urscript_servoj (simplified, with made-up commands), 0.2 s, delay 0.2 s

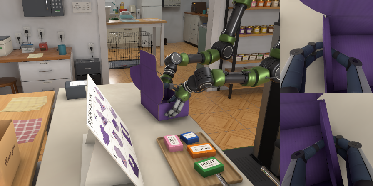R joints -12 14 78 32 -58 78, 676 -74 29, 59 -10 -80, 0 -99 12, 4, tips 0 -11 143, 12 10 144, -12 10 144. L joints 0 10 84 45 -67 68, 662 153 39, 59 0 -81, -1 -100 0, 4, tips 0 8 141, 12 -14 146, -12 -12 145. Torso joints 612. Base. Camera 1018 1158 545, -20 -91 -36, -98 22 -1
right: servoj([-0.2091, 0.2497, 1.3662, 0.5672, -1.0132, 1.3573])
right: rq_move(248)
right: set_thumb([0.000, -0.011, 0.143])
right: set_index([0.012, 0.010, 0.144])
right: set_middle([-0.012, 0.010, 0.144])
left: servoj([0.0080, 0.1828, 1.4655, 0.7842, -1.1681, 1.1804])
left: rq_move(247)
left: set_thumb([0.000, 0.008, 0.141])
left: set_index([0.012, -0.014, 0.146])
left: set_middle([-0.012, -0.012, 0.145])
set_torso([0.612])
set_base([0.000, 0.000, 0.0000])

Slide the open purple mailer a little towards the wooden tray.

right: servoj([-0.2094, 0.2508, 1.3663, 0.5627, -1.0153, 1.3616])
right: rq_move(255)
right: set_thumb([0.000, 0.005, 0.136])
right: set_index([0.012, -0.011, 0.132])
right: set_middle([-0.012, -0.008, 0.134])
left: servoj([0.0079, 0.2088, 1.4302, 0.7902, -1.1637, 1.1720])
left: rq_move(255)
left: set_thumb([0.000, -0.012, 0.129])
left: set_index([0.012, 0.002, 0.140])
left: set_middle([-0.012, 0.005, 0.138])
set_base([0.000, 0.000, -0.0004])
